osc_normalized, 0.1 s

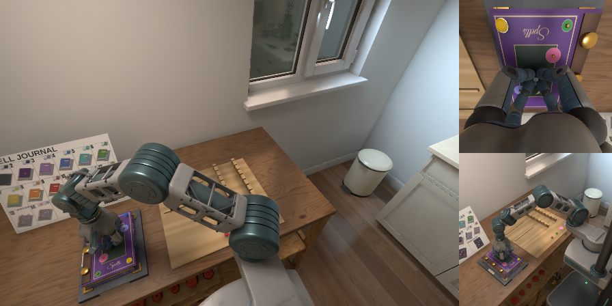R 459 413 76, 0 1 -100, 66 75 0, 11, tips 0 -14 158, 16 0 158, 0 16 158, -15 0 158. Base. Camera 17 135 795, 69 -24 -69, -33 -94 0

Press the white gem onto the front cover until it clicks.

[-0.001, 0.000, 0.022, 0.000, 0.000, 0.000, 1.00, 0.000, 0.000, 0.000, 0.000, 0.000, 0.000, 0.000, 0.000, 0.000, 0.000, 0.000, 0.000, 0.000, 0.000, 0.000]
